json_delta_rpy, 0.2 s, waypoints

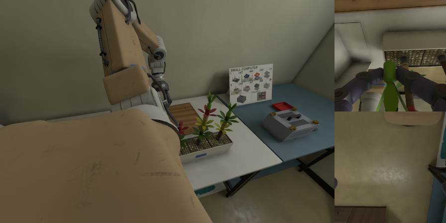R 367 -181 307, 0 0 -100, 0 100 0, 126, tips 0 -74 146, 0 74 147. L 120 545 221, 1 -49 -87, 100 3 0, 8, tips 0 13 145, 0 -12 146. Base. Head 77 40. Camera 38 86 615, 17 74 -65, 97 -23 0

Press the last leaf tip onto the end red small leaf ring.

{"right": {"position": {"x": -0.3, "y": -0.4, "z": 0.2}, "rotation": {"roll": 0.1, "pitch": 0.0, "yaw": 0.0}, "thumb": {"thumb_x": 0.0, "thumb_y": 0.1, "thumb_z": 0.0}, "index": {"index_x": 0.0, "index_y": -0.1, "index_z": 0.0}}, "left": {"position": {"x": 22.1, "y": -43.5, "z": 33.8}, "rotation": {"roll": -0.5, "pitch": -0.2, "yaw": 0.1}, "grip": 0.00, "thumb": {"thumb_x": 0.0, "thumb_y": -20.7, "thumb_z": -10.8}, "index": {"index_x": 0.0, "index_y": 31.9, "index_z": -18.0}}, "head": {"pan": -0.1, "tilt": 0.0}}
